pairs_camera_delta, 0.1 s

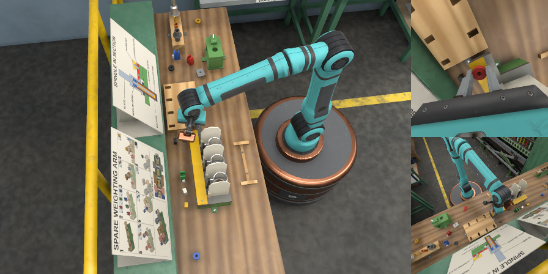R -55 -44 1495, 0 37 93, 99 10 -4, 28. Camera 2227, 0 -45 -89

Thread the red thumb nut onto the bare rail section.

position x=+0 y=+3 z=+6 rotation rx=+0.0 ry=+0.0 rz=+0.0 grip=-3
